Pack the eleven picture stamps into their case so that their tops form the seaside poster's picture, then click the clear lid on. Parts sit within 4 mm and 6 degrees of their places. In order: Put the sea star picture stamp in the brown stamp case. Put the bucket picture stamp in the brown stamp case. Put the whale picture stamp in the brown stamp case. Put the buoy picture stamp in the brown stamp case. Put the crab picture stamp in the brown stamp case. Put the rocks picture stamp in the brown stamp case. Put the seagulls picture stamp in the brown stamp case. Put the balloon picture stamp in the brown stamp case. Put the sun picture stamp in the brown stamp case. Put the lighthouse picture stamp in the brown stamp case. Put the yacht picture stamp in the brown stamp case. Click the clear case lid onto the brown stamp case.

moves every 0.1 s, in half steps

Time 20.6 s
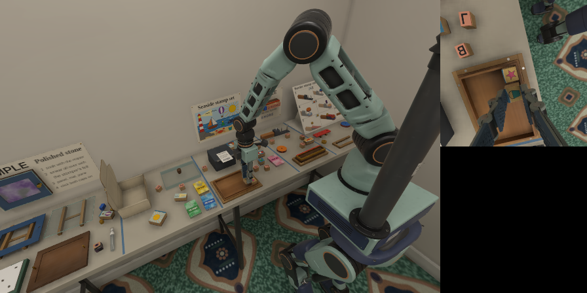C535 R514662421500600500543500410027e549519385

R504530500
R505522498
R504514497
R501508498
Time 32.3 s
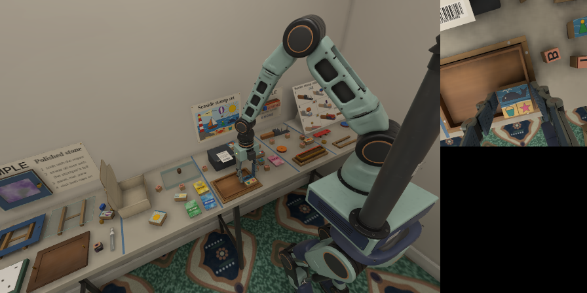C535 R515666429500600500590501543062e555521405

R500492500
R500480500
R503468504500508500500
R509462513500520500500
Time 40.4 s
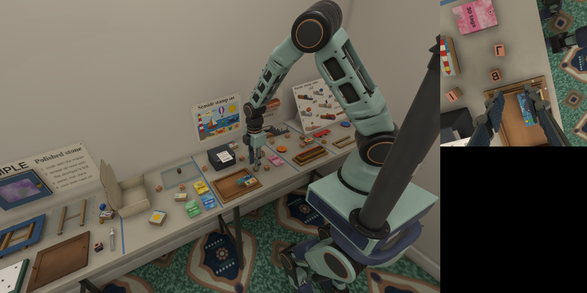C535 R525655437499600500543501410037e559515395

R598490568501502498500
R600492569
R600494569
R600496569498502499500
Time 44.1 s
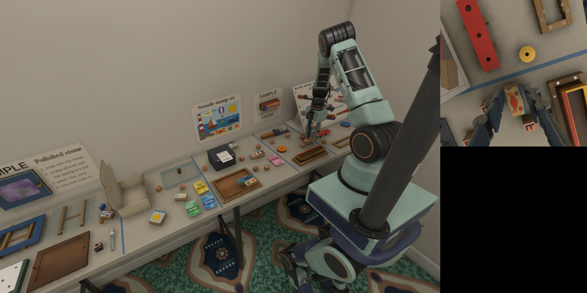C535 R615667499500600501538501407038e595533442

hold
hold
hold
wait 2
R500494500
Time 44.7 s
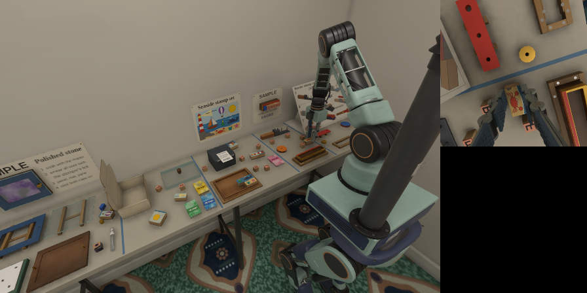C535 R615667499500600501538501407027e595533442

R500478500
R496458498500498500500
R487442489498490499500
R473436478498478499500
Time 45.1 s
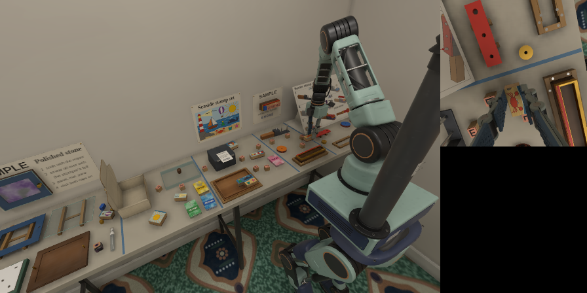C535 R615661499500600501539501408027e594528438

R450444462500458500500
R431458446500444500500
R421470439498436499500
R420478441498434499500
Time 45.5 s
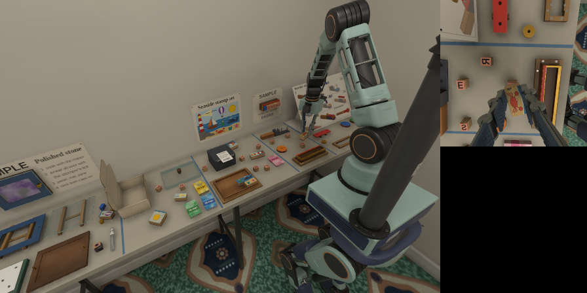C535 R601649488500600501572501431027e591517425

R420484441497434501500
R421488439497436501500
R419492438497436501500
R419494438499434502500
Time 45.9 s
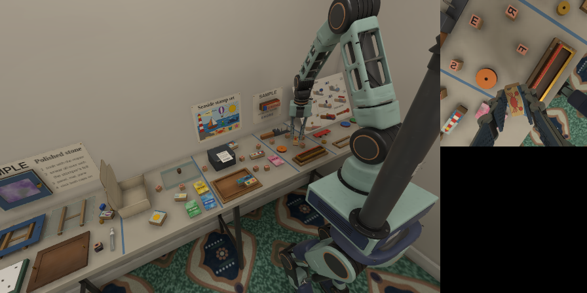C535 R583647475500600501596500474027e589511416

R422494442500434500500
R422496442498436499500
R418498440497434501500
R421500439499434502500
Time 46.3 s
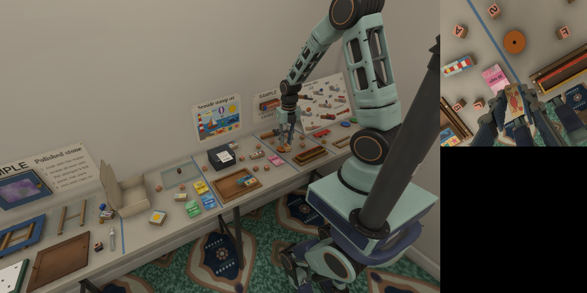C535 R565646462500600500597500523027e586509409

R423500440499436502500
R421502439500436500500
R420504441500436500500
R420506441497436501500
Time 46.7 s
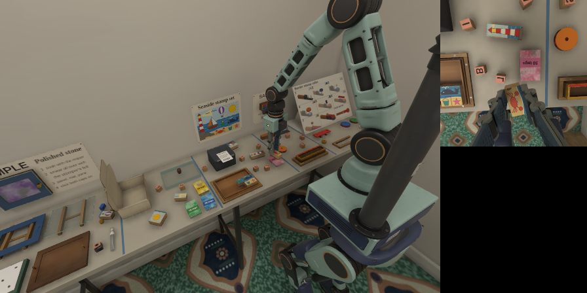C535 R548646449500600501575499566027e582508405

R419506438497434501500
R419508438499434502500
R420508441499434502500
R420510441500434500500
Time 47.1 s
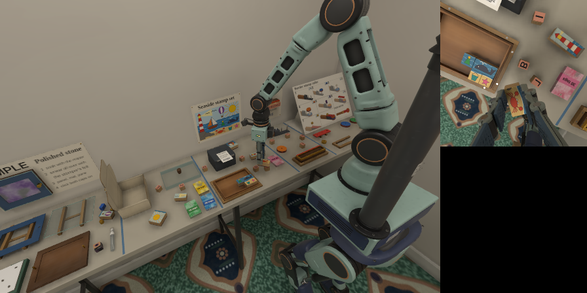C535 R530648435500600500533500594027e576510404

R422514442500436500500
R418516440499434502500
R422520442499436502500
R425522443499440502500
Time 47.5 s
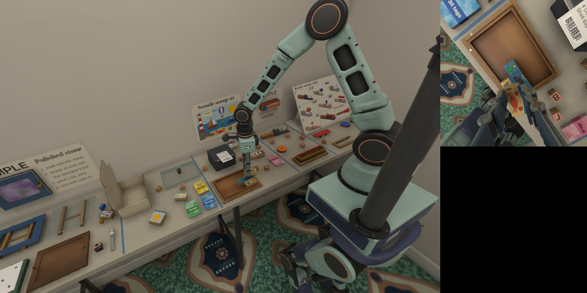C535 R515651424500600500491500600027e567514405

R439524452499450502500
R454526466499464502500
R476522481499480502500
R491514491499490502500
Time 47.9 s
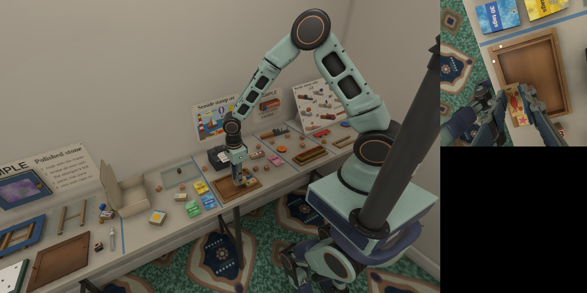C535 R502657415500600500458500591027e559519407

R496506498
hold
hold
hold
R502500501
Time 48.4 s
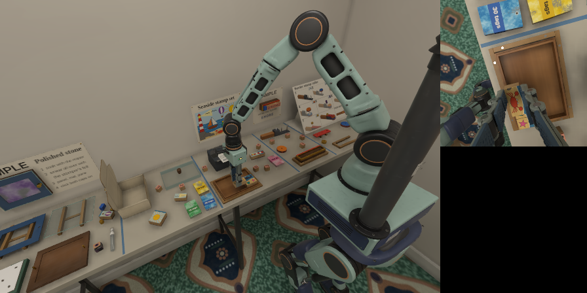C535 R502657414499600500456500590027e558520407

R502506501
R502510501
R500512500
R500510500
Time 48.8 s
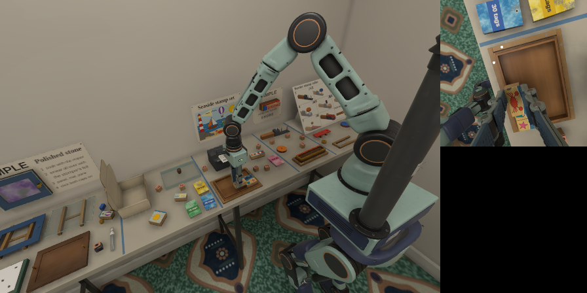C535 R502660414499600500456500590027e557521407

R500510500
R500510500
R500512500
R500512500
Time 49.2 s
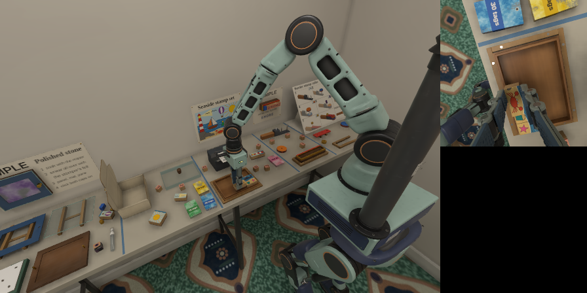C535 R502662414499600500456500590027e556522408

R500512500
R500510500
R500510500
R502510501
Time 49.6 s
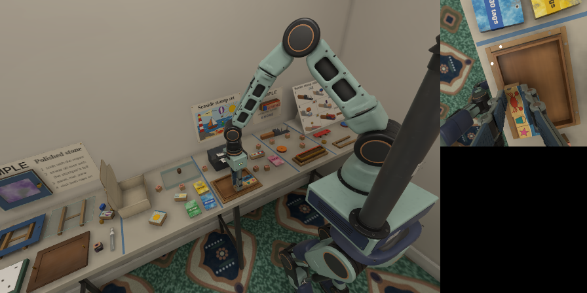C535 R502664415499600500456500590027e555523408

R502510501
R502510501
R502506501
hold
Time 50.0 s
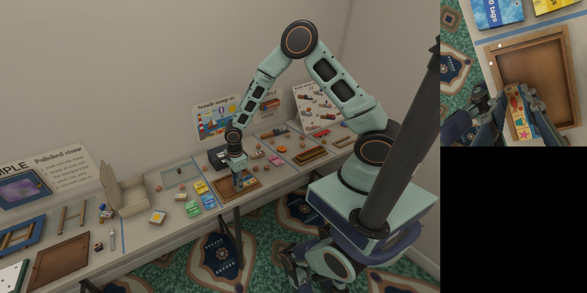C535 R503666415499600500456500590027e554524409

hold
R500500500501502498510
R500500500501502498507
R501500498500500500500
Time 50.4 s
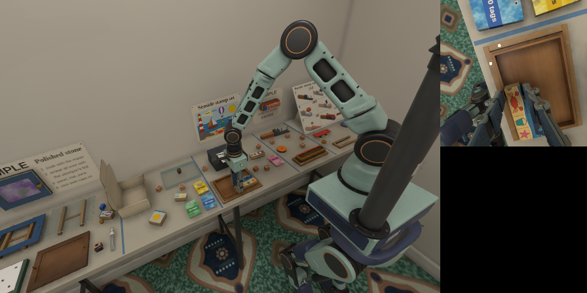C535 R503666415500600500457500590034e553524408

hold
hold
R499492502
R500482500
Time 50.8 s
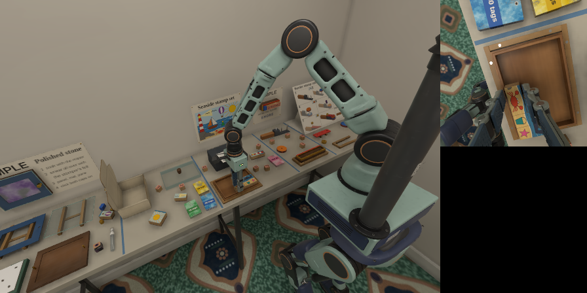C535 R503665415500600500457500590034e554524408

R500468500
R500458500
R500452500
R500452500
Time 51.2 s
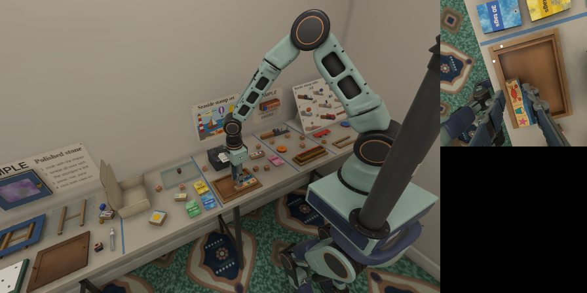C535 R503657415499600500457499590034e559519407

R500462500
R500476500
hold
R500498500
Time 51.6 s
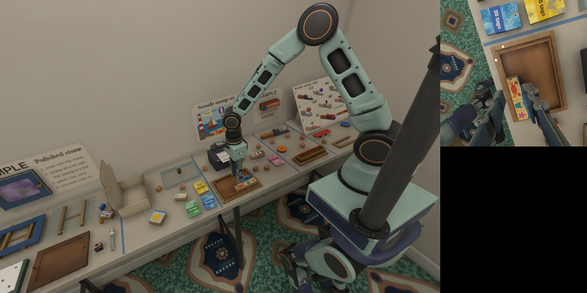C535 R503651415499600500457500590034e562516405

R500500500
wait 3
B500502500
B500504500
B500506500
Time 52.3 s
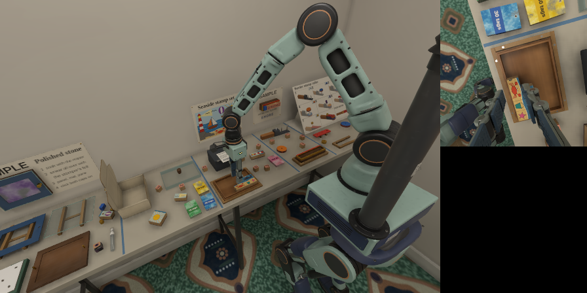C535 R502651414500600500457500590034e562516405

B500508500
B500510500
B500512500
B500513500
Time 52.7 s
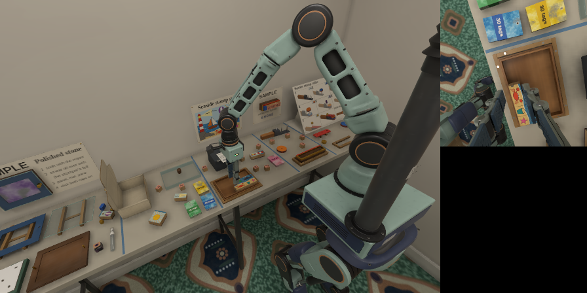C535 R499651413500600500457500590034e558517403

B500515500
B500517500
B500518501
B500520501
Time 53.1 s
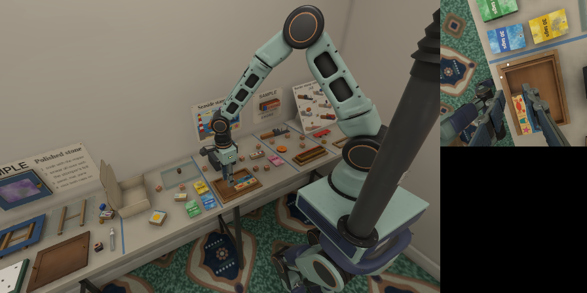C535 R492651409500600500457500590034e551517400

B500522500
B500523500
B500525500
B500526500
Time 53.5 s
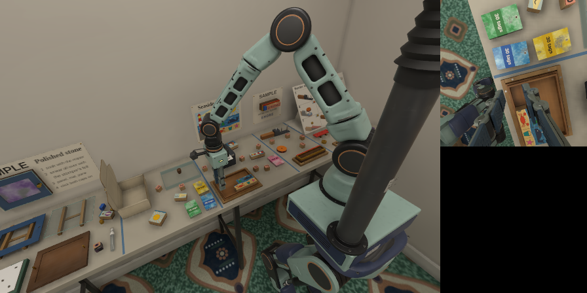C535 R483651405500600500457500590034e542517396

B500528500
B500529501
B500531501
B500532500
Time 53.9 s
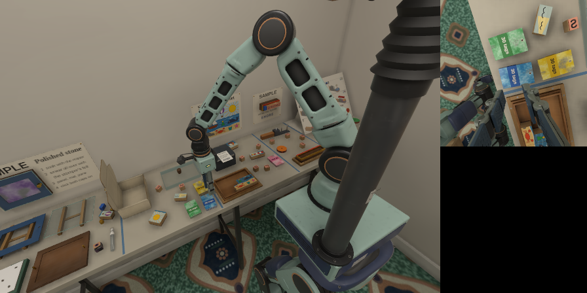C535 R471651400500600500457500590034e531517390

B500533500
B500533500
B500534501
B500536501
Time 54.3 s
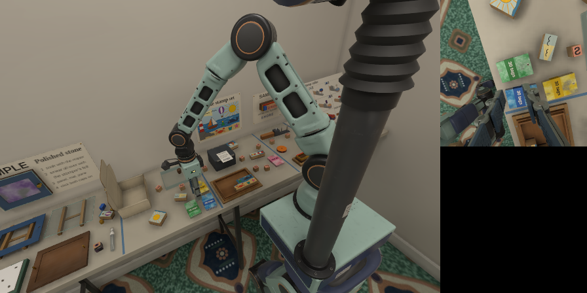C535 R458651393500600500457500590034e518517384

B500537501
B500537500
B500538500
B500539500
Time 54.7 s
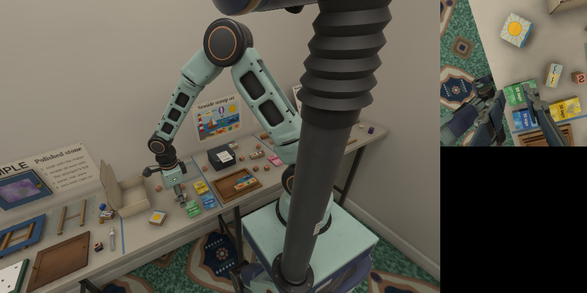C535 R443651386500600500456500590034e503517377

B500539501
B500540501
B500540500
B500541500
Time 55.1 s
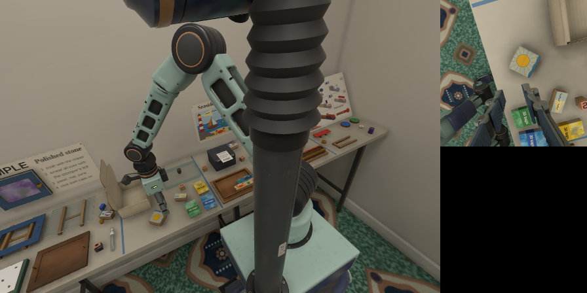C535 R429651379500600500456500590034e487517369

B500541501
B500541501
B500541500
B500541500
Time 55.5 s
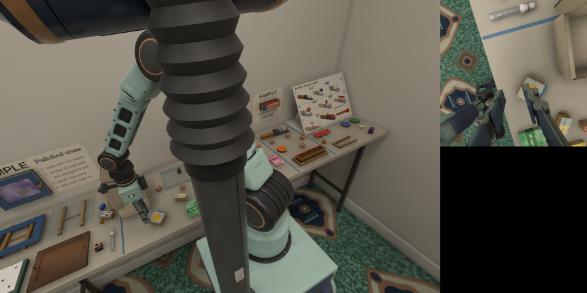C535 R411651371500600500456500590034e471517362

B500540501
B500541501
B500541500
B500540500
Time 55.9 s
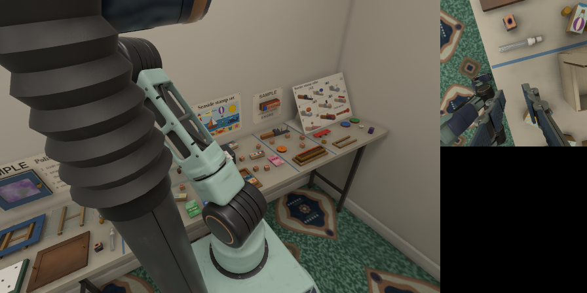C535 R395651363500600500456500590034e455517354

R500500500 B500539501
B499539501
B499538500
B500537500
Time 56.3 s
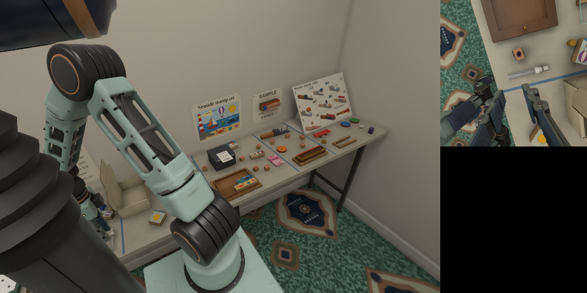C535 R380651355500600500456500590034e440517346

B501537501
B500536501
B500535500
B500534500
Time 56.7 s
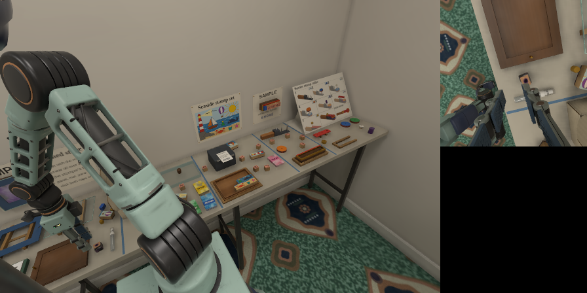C535 R366651348500600500456500590034e425517339

B500532500
B500532501
B500531501
B500530500
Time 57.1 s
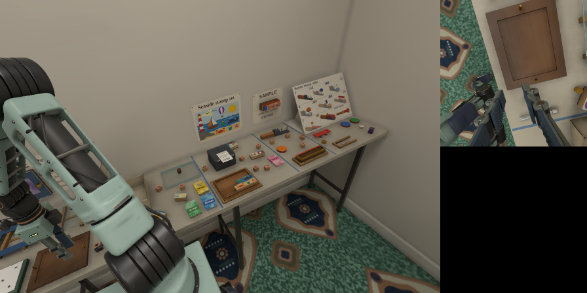C535 R353651342500600500456500590034e413517333

B500528500
B500526500
B500524500
B500523500
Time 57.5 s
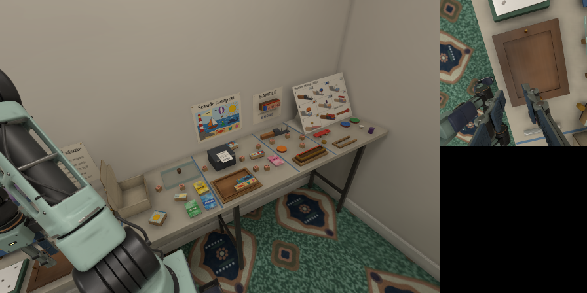C535 R343651337500600500456500590034e402517328

B500522501
B500521501
B500518500
B500516500
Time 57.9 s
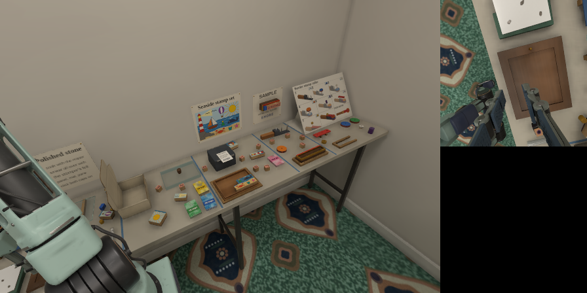C535 R334651332500600500455500590034e394517324

B500515500
B500514500
B500512500
B500510500
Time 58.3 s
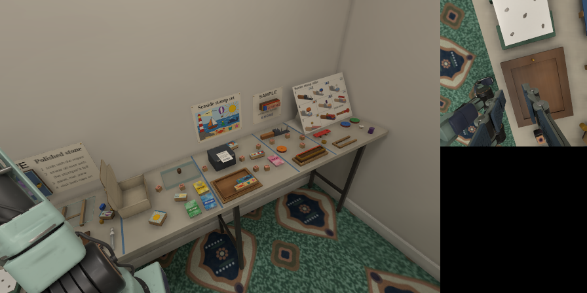C535 R329651330500600500455500590034e389517321

B500508500
B500506500
B500504500
hold
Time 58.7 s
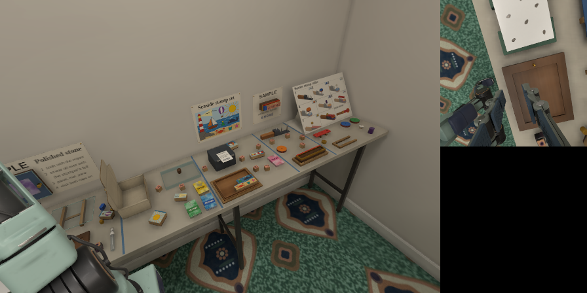C535 R327651329500600500455500590034e386517320

hold
hold
R501496521501498498500
R503492544503496495504
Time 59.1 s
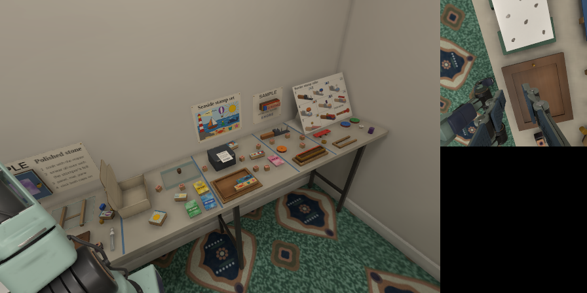C535 R327651329500600500455500589034e386517321

R505492576504496491500
R505494603506494487500
R506498619509492487500
R507502626509490487500
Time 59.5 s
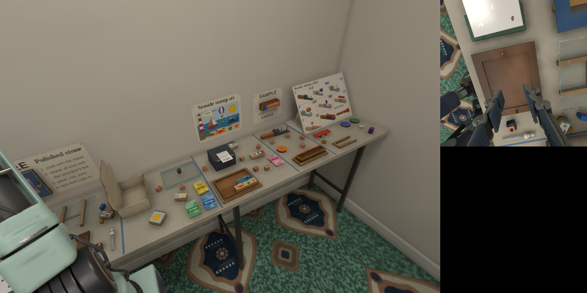C535 R328649347507600504452500587038e385521328

R509504627509490487500
R510506630509490487500
R508506624511490487500
R509508627512492488500
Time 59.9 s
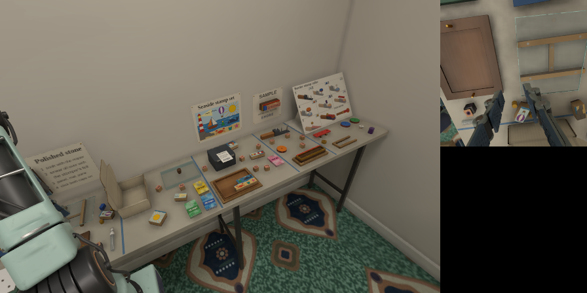C535 R330650378518598512444501583038e381531337

R509510627512492488500
R511514628511490487500
R512520626511490487500
R512524622512492488500
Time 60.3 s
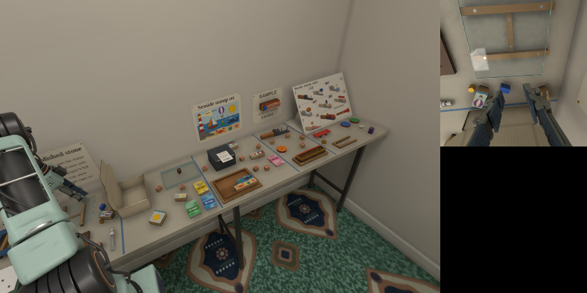C535 R333653406527594520439501579038e377545347

R511528599511492492500
R511528577508494493500
R508524546506496496500
R505518522
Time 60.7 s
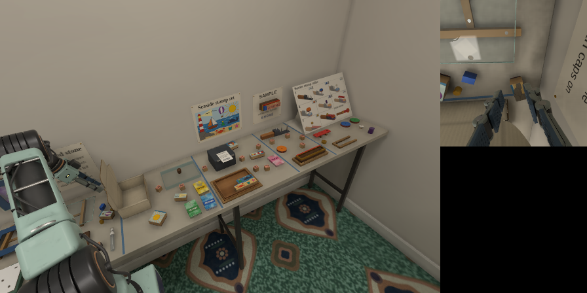C535 R336659423531592525436501577038e374558353

R502508505
hold
hold
hold
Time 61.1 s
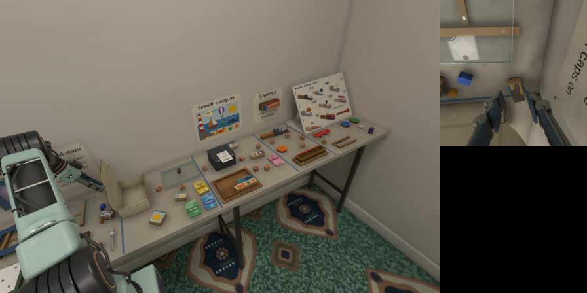C535 R336660424531591526436500577038e374559353

hold
R506514510
R513528520500498500500
R515536519
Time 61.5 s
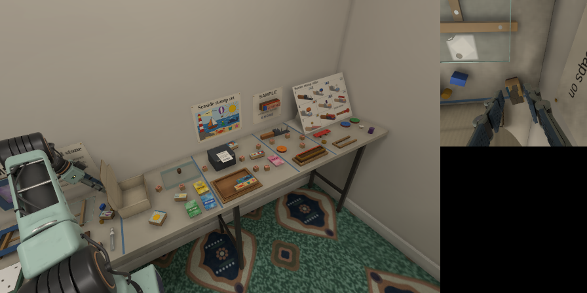C535 R338663426531591526436500577038e374561354

R511532510
R505516504
hold
hold
R500500500
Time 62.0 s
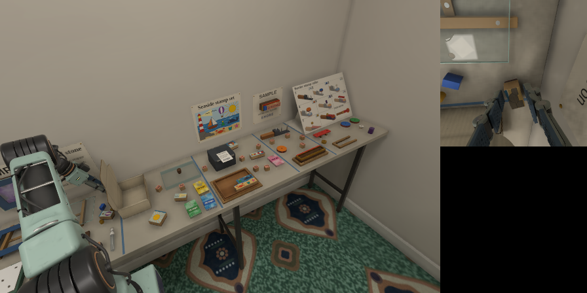C535 R339667427531591526435500576038e375563355

R500500500500500500483
hold
hold
hold
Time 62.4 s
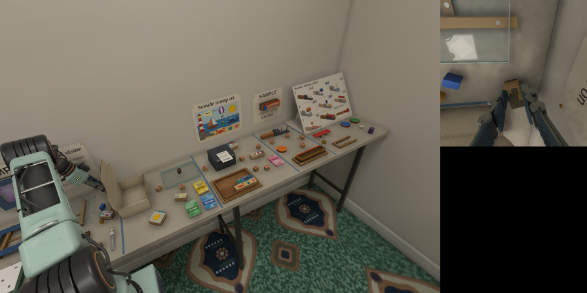C535 R339667427531591526435500576027e375563355

R500498500
R500482500
R499462497
R492440489
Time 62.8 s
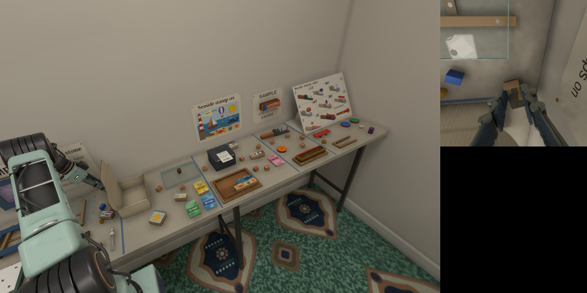C535 R339663427531591527435499576027e375560354

R486426480500502500500
R484410461500508500500
R490402444500514500500
R500402427499522497500
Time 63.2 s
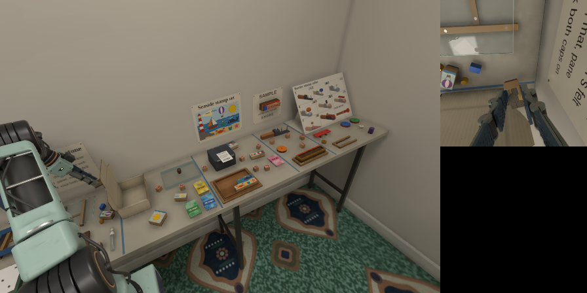C535 R336645420531591526439498579027e376548348

R514410413499528497500
R528424407498534499500
R543434403498540499500
R554448404498544499500
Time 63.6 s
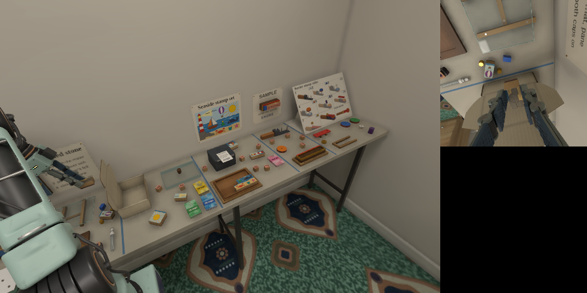C535 R341627400536591518460498592027e381531338

R560460405498548499500
R568468406498552499500
R577474411496554498500
R585482417496556498500
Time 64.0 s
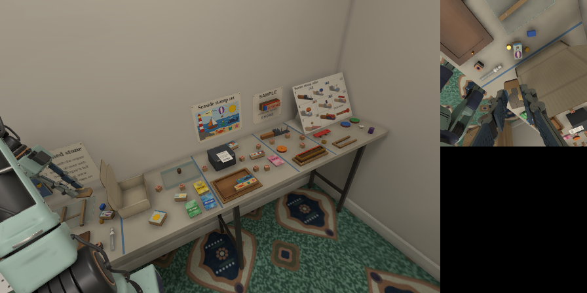C535 R355620380540592503495499600027e390518328

R589488423498558499500
R592494431499560497500
R597498438496560498500
R601504449496562498500
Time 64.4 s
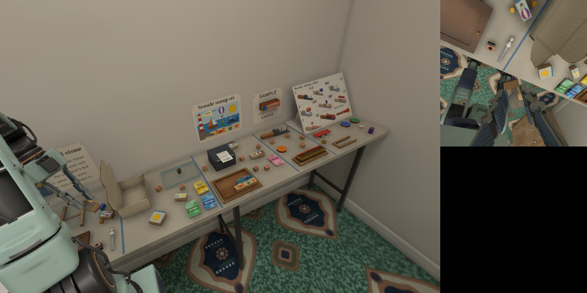C535 R375618364538592486537499593027e402509320

R603508457498562499500
R605512467498562499500
R606514479500562500500
R605518489501560498500
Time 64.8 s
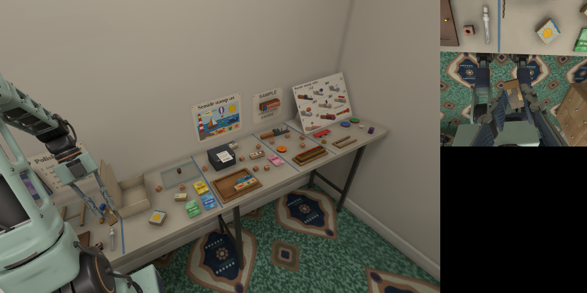C535 R398621357526592470575500566027e413505316

R606520498499558497500
R606522507498558499500
R605524518500558500500
R606528525501556498500
